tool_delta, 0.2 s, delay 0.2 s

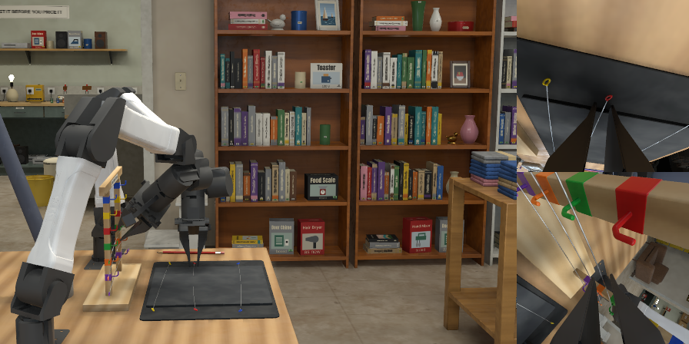R -296 358 1545, -66 62 41, -70 -71 -6, 18. L -154 466 1710, 4 91 -41, 100 0 10, 16. Camera 1303, 0 14 99, 100 0 0

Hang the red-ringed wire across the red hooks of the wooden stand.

R500500500500500500500 L499501500499500500484
